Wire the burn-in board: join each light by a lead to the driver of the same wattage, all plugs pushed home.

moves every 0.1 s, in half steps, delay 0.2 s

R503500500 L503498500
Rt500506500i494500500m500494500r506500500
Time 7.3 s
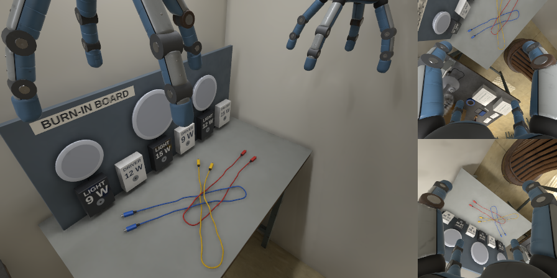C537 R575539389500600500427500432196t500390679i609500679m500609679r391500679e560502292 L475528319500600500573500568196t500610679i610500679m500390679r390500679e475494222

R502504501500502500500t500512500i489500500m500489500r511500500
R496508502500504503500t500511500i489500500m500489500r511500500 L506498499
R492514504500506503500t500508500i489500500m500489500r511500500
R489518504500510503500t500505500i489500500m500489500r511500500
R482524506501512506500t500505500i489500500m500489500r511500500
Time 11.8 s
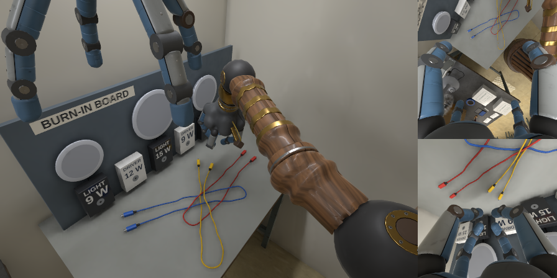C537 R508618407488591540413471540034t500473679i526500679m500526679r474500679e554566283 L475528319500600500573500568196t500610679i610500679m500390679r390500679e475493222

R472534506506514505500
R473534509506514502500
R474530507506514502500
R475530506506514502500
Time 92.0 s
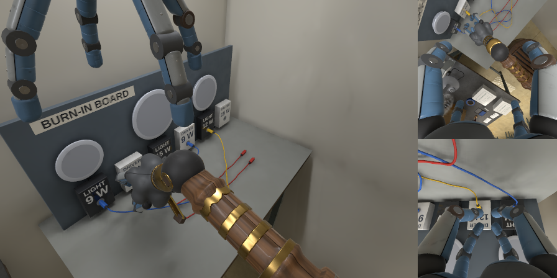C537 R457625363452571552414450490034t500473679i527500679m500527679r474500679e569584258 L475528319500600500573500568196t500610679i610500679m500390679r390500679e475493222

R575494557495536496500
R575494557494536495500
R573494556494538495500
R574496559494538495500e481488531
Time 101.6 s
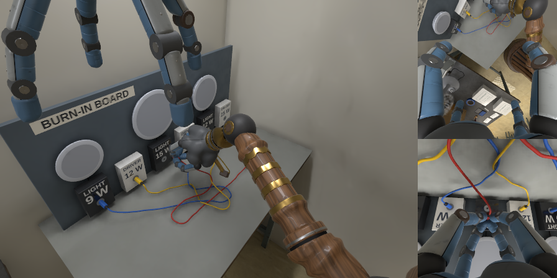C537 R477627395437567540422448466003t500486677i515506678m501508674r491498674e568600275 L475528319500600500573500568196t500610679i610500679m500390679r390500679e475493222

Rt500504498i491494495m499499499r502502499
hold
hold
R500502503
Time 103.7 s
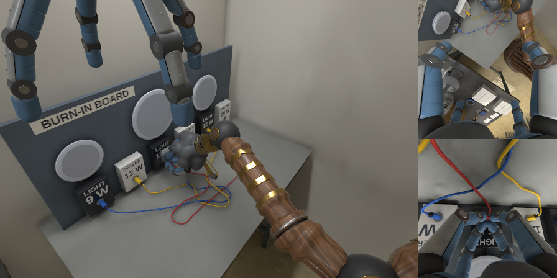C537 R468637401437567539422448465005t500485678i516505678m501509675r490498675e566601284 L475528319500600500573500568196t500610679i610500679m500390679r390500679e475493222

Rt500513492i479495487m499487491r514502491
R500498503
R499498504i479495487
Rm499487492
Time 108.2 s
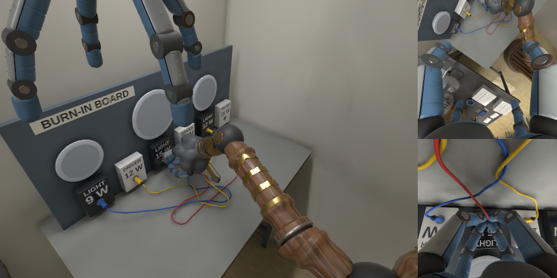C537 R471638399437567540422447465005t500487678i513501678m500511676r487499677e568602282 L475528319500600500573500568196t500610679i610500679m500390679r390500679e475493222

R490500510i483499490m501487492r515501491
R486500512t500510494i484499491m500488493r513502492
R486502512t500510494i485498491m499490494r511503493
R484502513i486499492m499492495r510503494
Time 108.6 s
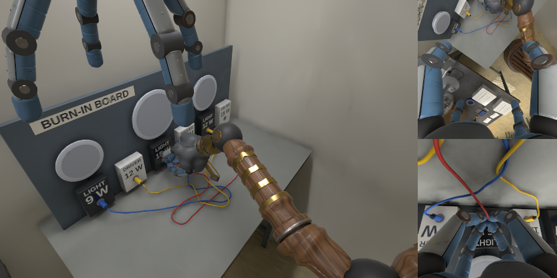C537 R470637400437567539422448465004t500486678i514501678m501510675r490497676e567602283 L475528319500600500573500568196t500610679i610500679m500390679r390500679e475494222

hold
Ri484499491m499491495
Ri483499491r511503494
hold
Rt500511494
R495500503t500506495i489499493m499496497r505503496
R500500500t500501498i497499497m499502501r498503500
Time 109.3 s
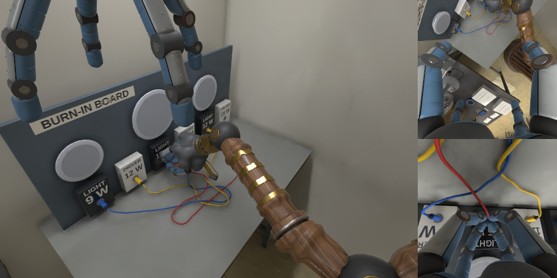C537 R469638401437567539422448466004t500486678i515501679m501510675r490497676e567601285 L475528319500600500573500568196t500610679i610500679m500390679r390500679e475494222

R501500498t500491500i508499500m499513503r487503502
Rt500495501i505499501m499510504r491503503
R504496498t500490501i511499501m499514503r487502503
R508492496t500493501r491500502
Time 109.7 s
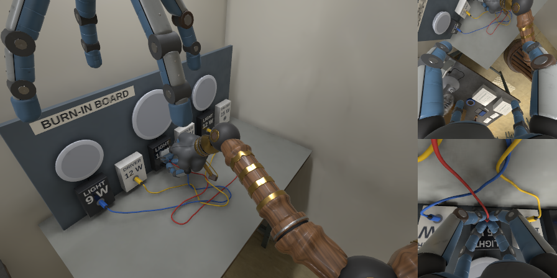C537 R468638400437567539422447465019t500480678i519500678m500518677r482500677e567602284 L475528320500600500573500568196t500610679i610500679m500390679r390500679e475493222

R509486495r494500501
R508482493e494488495
R512472492
R520464491
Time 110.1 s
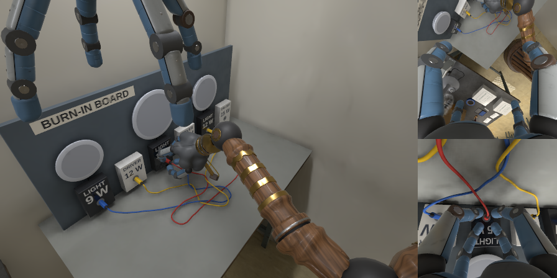C537 R470636399437567539422447465034t500473679i526500678m500527679r474500679e567601282 L475528319500600500573500568196t500610679i610500679m500390679r390500679e475493222

R532460495
R543462501
R542470502e499494494
R532480505e497492498
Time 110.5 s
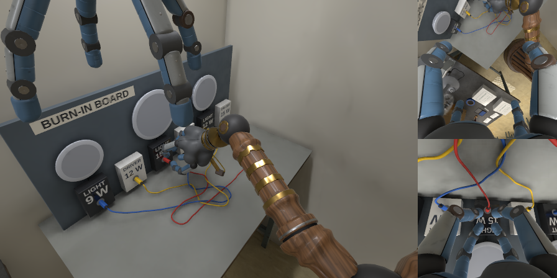C537 R476628398437567539422447465034t500473679i527500678m500527679r474500679e567600279 L475528319500600500573500568196t500610679i610500679m500390679r390500679e475493222

R517490504
R509498502
R504498501
hold
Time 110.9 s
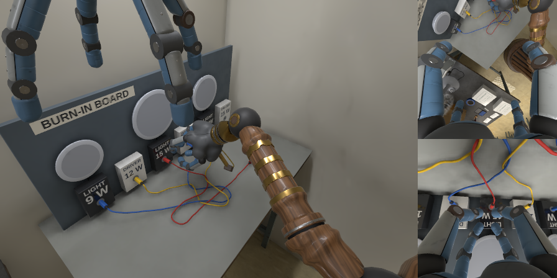C537 R480626399437567539423447465034t500473679i527500678m500527679r474500679e567599278 L475528319500600500573500568196t500610679i610500679m500390679r390500679e475493222

hold
R507498501500504500500
R513498503498510499500
R523496506500516497500
R531496507498524496500
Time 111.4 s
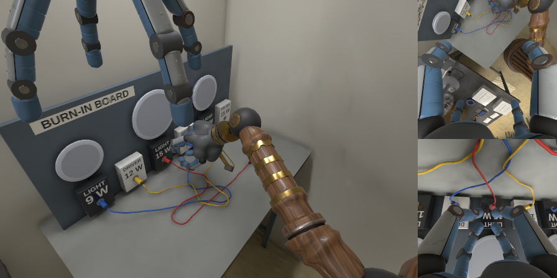C537 R481625399439567541421447468034t500473679i527500678m500527679r474500679e567599277 L475528319500600500573500568196t500610679i610500679m500390679r390500679e475493222

R538496507495530496500
R544494509495534496500e495474478
R547494512497536495500e492470478
R547492512497538495500
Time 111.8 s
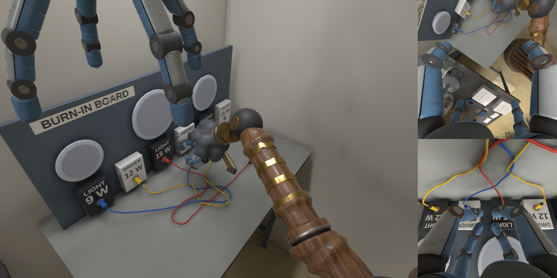C537 R489625401450570551415449487034t500473679i527500678m500527679r474500679e567596273 L475528319500600500573500568196t500610679i610500679m500390679r390500679e475493222

R547494512495538496500
R544494512494538495500
R544494512494538495500
R546494513495536496500
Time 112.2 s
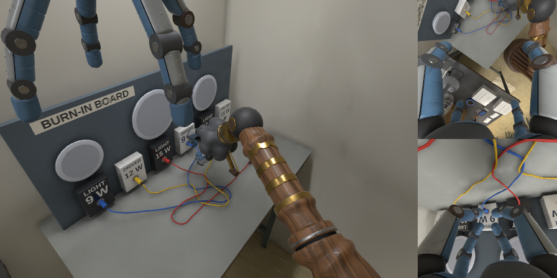C537 R500624404468573560414451513034t500473679i527500678m500527679r474500679e566591269 L475528319500600500573500568196t500610679i610500679m500390679r390500679e475494222

R547496512495536496500e488478508
R547496512494538498500e484474513
R546498513494538498500
R544502515494536498500
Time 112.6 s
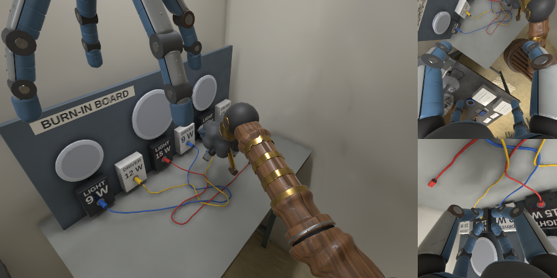C537 R510624407486577563420454538034t500473679i527500678m500527679r474500679e564586270 L475528319500600500573500568196t500610679i610500679m500390679r390500679e475493222

R546506513493536499500
R546510513493538499500
R547510515493538499500
R546512513493536499500e485490534
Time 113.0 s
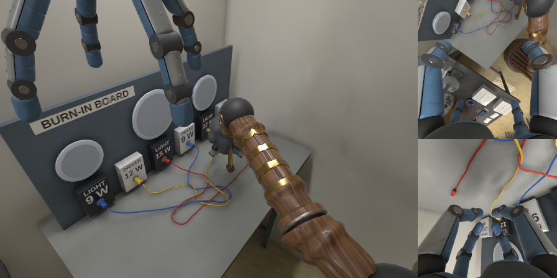C537 R520625410504580560434457561034t500473679i527500678m500527679r474500679e562584275 L475528319500600500573500568196t500610679i610500679m500390679r390500679e475494222

R547512515494536501500e485488534
R547512515494536501500
R547512515493536502500
R547512515493536502500
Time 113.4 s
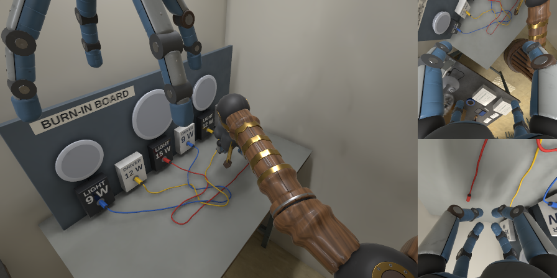C537 R531628413520582553454460579034t500473679i527500678m500527679r474500679e559583281 L475528319500600500573500568196t500610679i610500679m500390679r390500679e475494222

R546512516495536503500
R544510515495534503500
R541510512495532503500e489488540
R535508510496528502500
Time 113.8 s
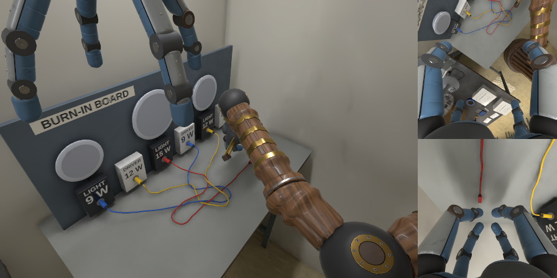C537 R541631416531585543478463590034t500473679i527500678m500527679r474500679e557582289 L475528319500600500573500568196t500610679i610500679m500390679r390500679e475494222

R526506506496518502500
R519504505499512502500
hold
hold
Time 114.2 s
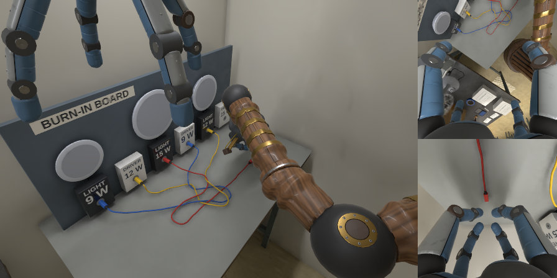C537 R546633418535586536493464593034t500473679i527500678m500527679r474500679e556580294 L475528319500600500573500568196t500610679i610500679m500390679r390500679e475494222

hold
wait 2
R503504500502498497500
R501510496508496493500
R499518492514494488500
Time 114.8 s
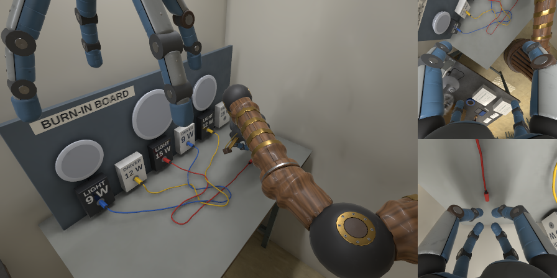C537 R547634418536586536493464593034t500473679i527500678m500527679r474500679e556581294 L475528319500600500573500568196t500610679i610500679m500390679r390500679e475494222

R497526488519490482500
R499532489521490481500
R497532490522490482500e533560478
R498530493517492485500
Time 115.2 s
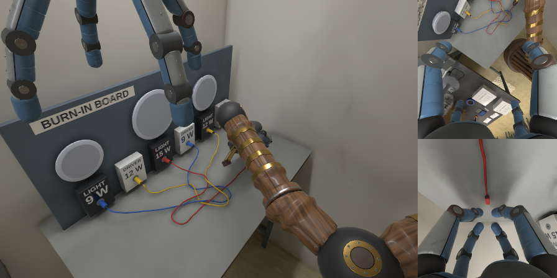C537 R546639416544575549482454587034t500473679i527500678m500527679r474500679e562593288 L475528319500600500573500568196t500610679i610500679m500390679r390500679e475494222

R501526493510496490500
R502520497505498497500
R503516500
R503512500
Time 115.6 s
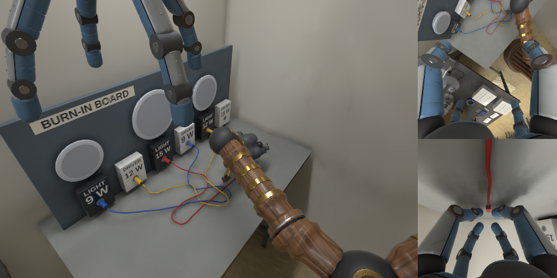C537 R546644415547567557475448581034t500473679i527500678m500527679r474500679e567602285 L475528319500600500573500568196t500610679i610500679m500390679r390500679e475493222

R503506500
R503504500
Ri500499501
hold
R502502501
